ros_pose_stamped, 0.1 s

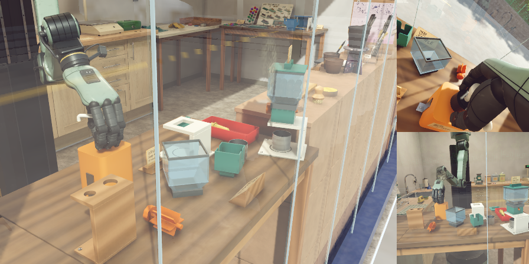R 485 -296 146, -1 -1 -100, 92 -39 -1, 51, tips 20 21 148, 27 91 150, 6 92 150, -17 92 146. Camera 1003 -984 490, -35 86 -37, 92 38 1
pose: {position: {x: 0.4846, y: -0.2960, z: 0.1464}, orientation: {x: 0.833, y: 0.553, z: -0.006, w: 0.001}}
gripper: {position: 0.0513}
thumb: {thumb_x: 0.0199, thumb_y: 0.0209, thumb_z: 0.1484}
index: {index_x: 0.0269, index_y: 0.0910, index_z: 0.1500}
middle: {middle_x: 0.0056, middle_y: 0.0916, middle_z: 0.1497}
ring: {ring_x: -0.0167, ring_y: 0.0918, ring_z: 0.1456}

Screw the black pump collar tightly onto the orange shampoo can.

pose: {position: {x: 0.4847, y: -0.2960, z: 0.1473}, orientation: {x: 0.733, y: 0.680, z: -0.002, w: 0.000}}
gripper: {position: 0.0516}
thumb: {thumb_x: 0.0198, thumb_y: 0.0203, thumb_z: 0.1481}
index: {index_x: 0.0270, index_y: 0.0910, index_z: 0.1500}
middle: {middle_x: 0.0056, middle_y: 0.0914, middle_z: 0.1497}
ring: {ring_x: -0.0167, ring_y: 0.0919, ring_z: 0.1455}
